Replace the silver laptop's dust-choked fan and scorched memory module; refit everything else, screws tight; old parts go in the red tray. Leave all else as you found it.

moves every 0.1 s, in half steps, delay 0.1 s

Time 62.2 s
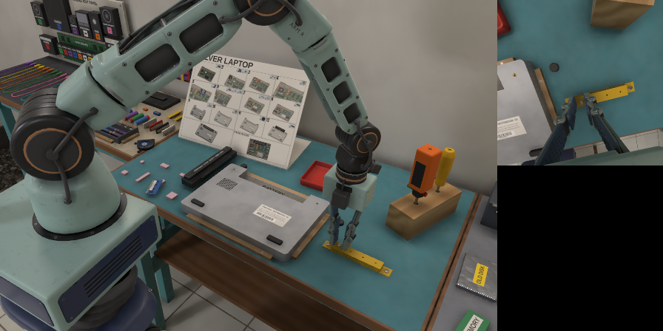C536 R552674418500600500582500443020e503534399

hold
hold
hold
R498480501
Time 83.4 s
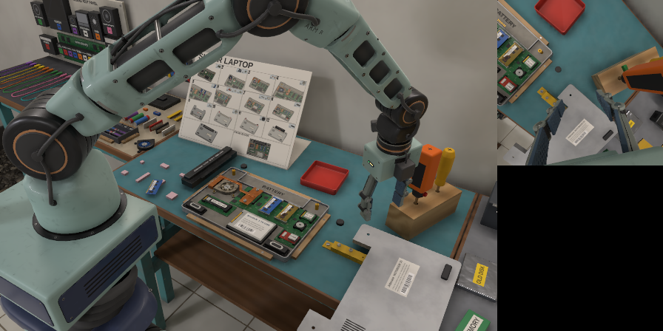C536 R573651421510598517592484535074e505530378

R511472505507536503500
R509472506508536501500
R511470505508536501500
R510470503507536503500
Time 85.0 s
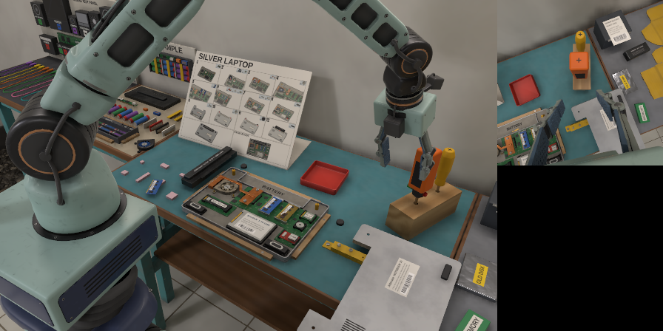C536 R581626426526594521572496431074e493516387

R513484508506524501500
R513488508503516500500
R526480516
R539472526500502500500
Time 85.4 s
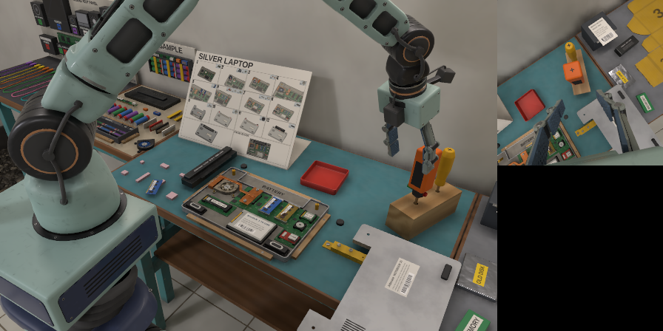C536 R584623428528594520559499419074e491516391

R538476525
R529486519
R514494509
hold
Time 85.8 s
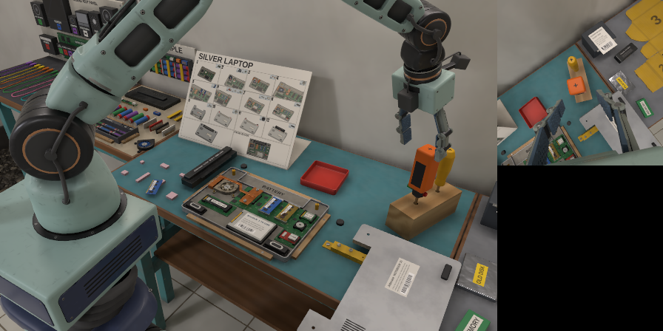C536 R591617433528594519557500418074e495520394

hold
hold
hold
R506520505
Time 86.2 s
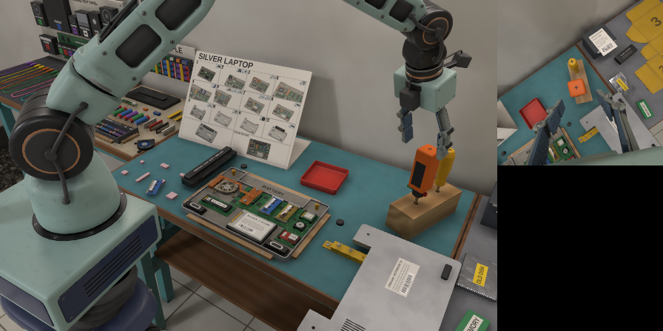C536 R592617433528594519557500418074e495521394

R514544512
R521574519501498502500
R525592521503498500486
R525588517
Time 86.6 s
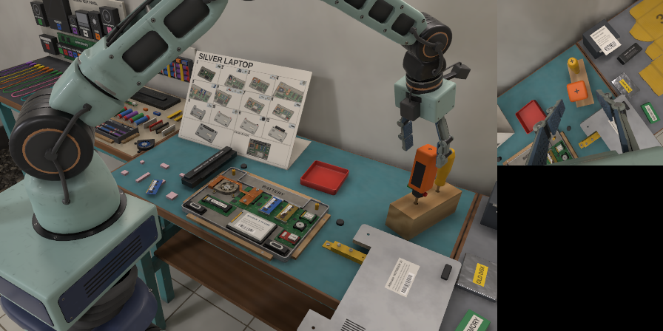C536 R595626436528594519557500418074e499527396

R519570513
R514550512499500498500
R509534509
R505516504
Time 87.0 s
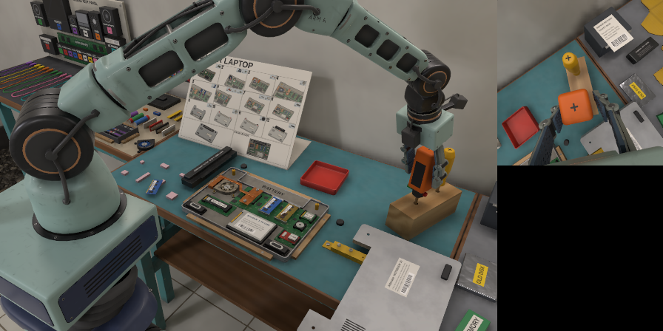C536 R599642439527594520558501418060e506538399

hold
hold
R500500500500500500460
R500500500500500500460
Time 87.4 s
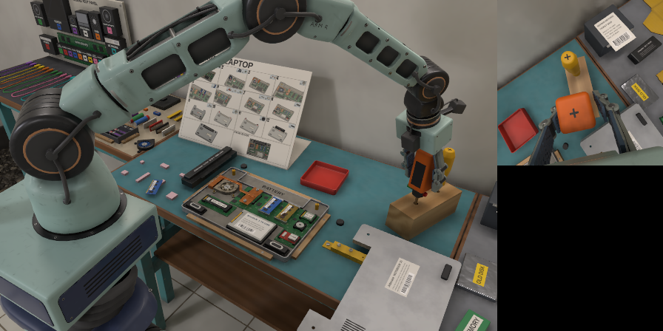C536 R600644439528594520558500418060e507540399

R500500500500500500460
R500500500500500500460
R498500501500500500460
R498500501500500500490
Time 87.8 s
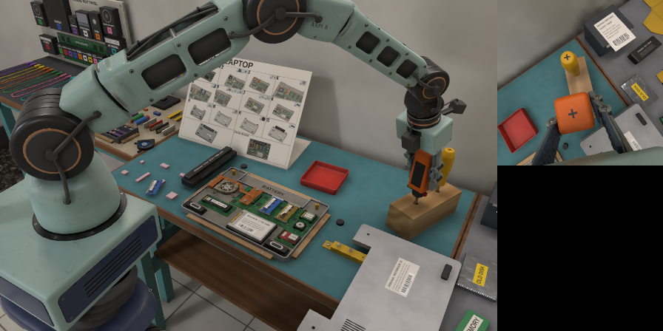C536 R600644439528594520558500418042e507540399

R500500500500500500490
R500500500500500500490
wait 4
R500480500
R501456502
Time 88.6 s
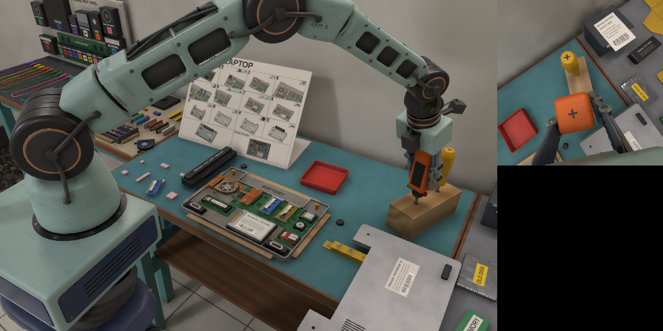C536 R600644439528594520558500418041e507540399

R501424502
R498408501
R490416503
R477438506500498500500
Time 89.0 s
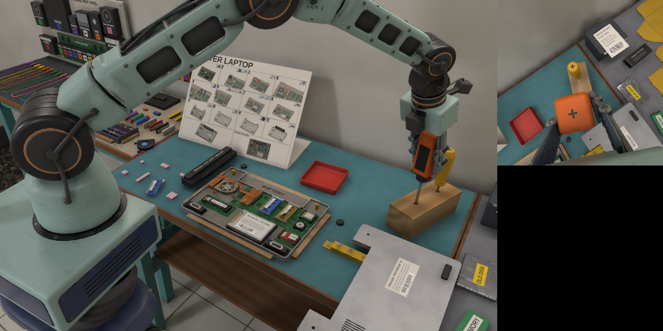C536 R600630439528594520558500418041e503534399

R450468516500494500500
R423490524500492500500
R407502528500492500500
R401506530501490502500
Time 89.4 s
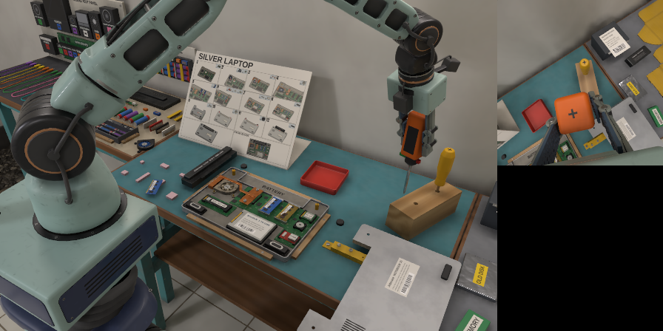C536 R589623443528594521560500420041e495523398

R397508532500488503500
R400506528500490503500
R401506530500490503500
R399508531498490501500
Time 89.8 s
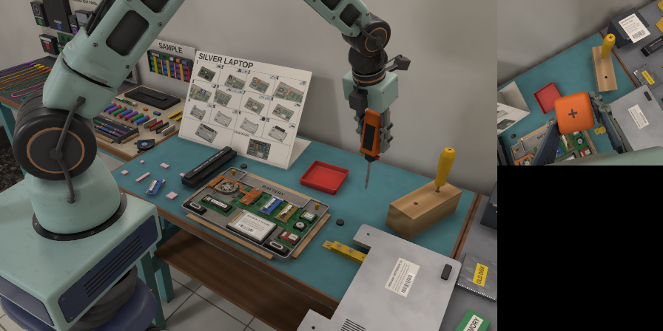C536 R568625449526594523566500425041e485512399

R399506531500490500500
R397506532501490502500
R399506531500490503500
R402508529498490501500
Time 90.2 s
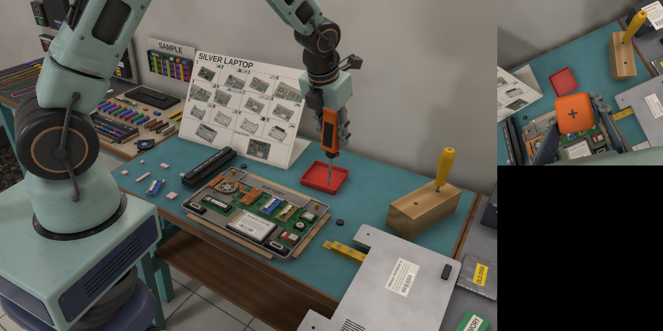C536 R545627456524594525572500430041e474505400

R401508530500490500500
R398506530501488502500
R397506532500488503500
R404508530498490501500
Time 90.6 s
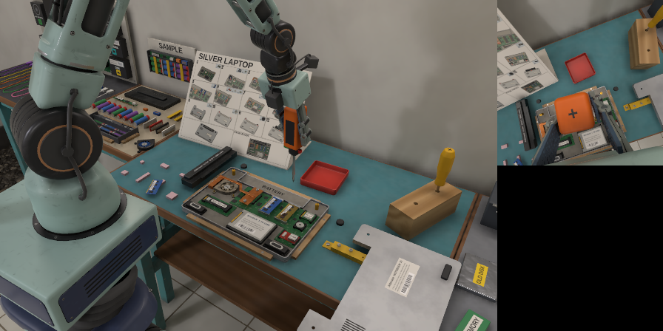C536 R523629463522594527577500436041e464500402

R417516526498492501500
R432524519500492503500
R461526511
R482526506
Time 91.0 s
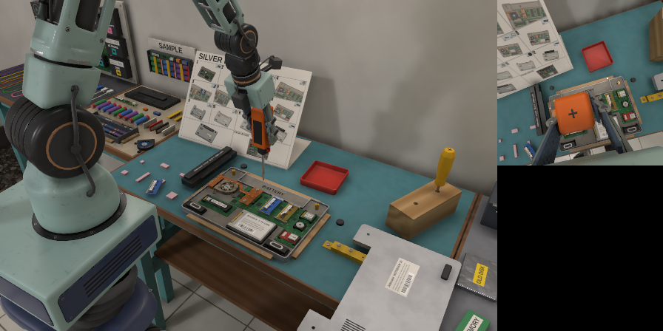C536 R507632468520594527581500441041e457499406

R496514501
hold
hold
hold
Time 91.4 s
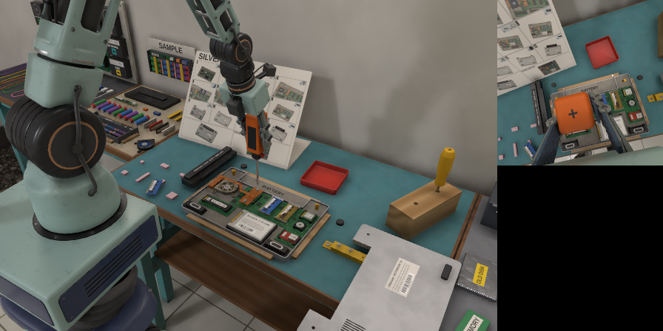C536 R503636469519594528582501442041e458500408

hold
R500506497
R499514496502500499500
R498518497
R499518498501500502500
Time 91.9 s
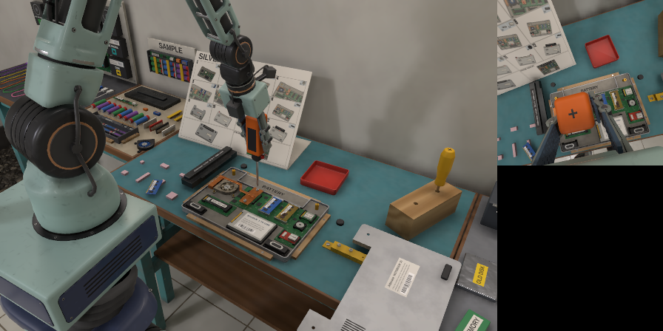C536 R503638468519594528582501442041e459501409

R499516498
R499512498
R498510497
hold
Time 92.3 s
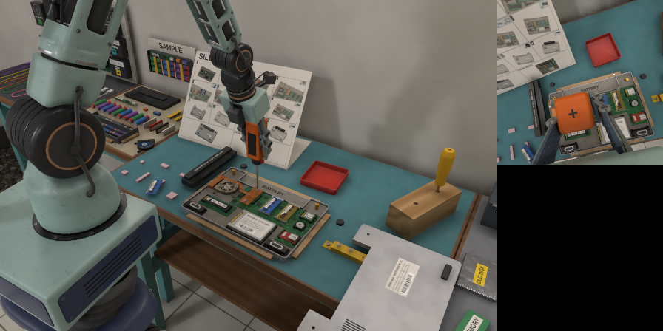C536 R503641468519594529581502442041e462502410

R499510498
hold
hold
hold
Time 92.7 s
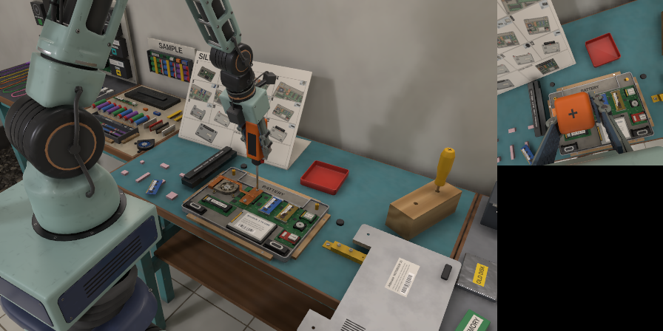C536 R503641468519594529581502442041e462502410

hold
hold
hold
hold
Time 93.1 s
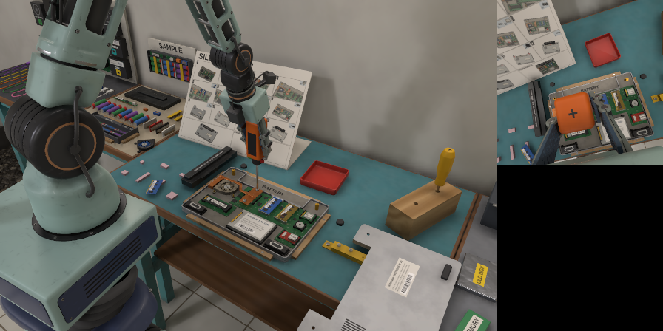C536 R503641468519594529582502442041e462502410

hold
hold
hold
hold
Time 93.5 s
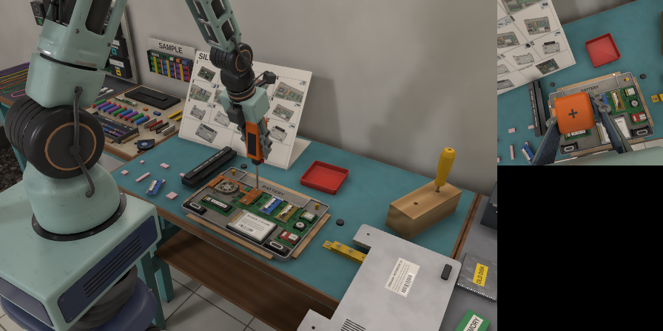C536 R503640468519594529581502442041e462502410

hold
hold
hold
hold
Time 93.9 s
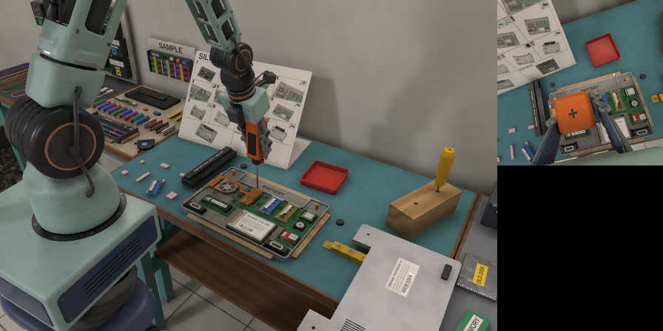C536 R503640468519594529581502442041e462502409

hold
hold
hold
hold
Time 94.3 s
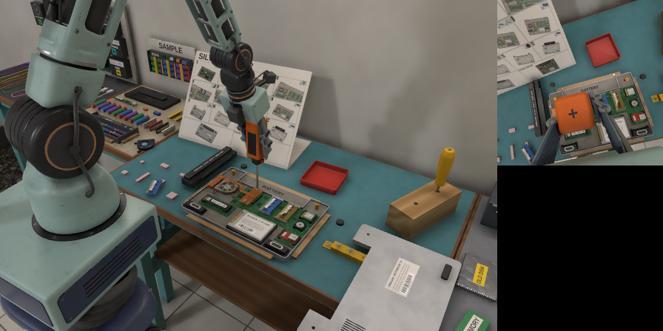C536 R503640468519594529581502442041e461502409

hold
hold
hold
hold
